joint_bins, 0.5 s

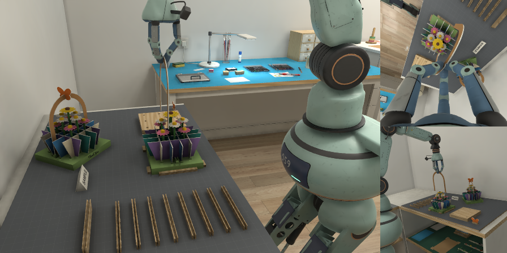R joints 14 7 96 2 69 -14, 433 -102 320, 1 0 -100, 100 -1 1, 0, tips 0 -8 147, 5 4 146, -6 5 146. Torso joints 277. Base. Camera 558 696 486, -22 -88 -41, -97 24 0

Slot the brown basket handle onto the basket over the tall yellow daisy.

139 127 152 130 105 115 15 128 128 128 128 128 128 128 128 128 128 128 128 128
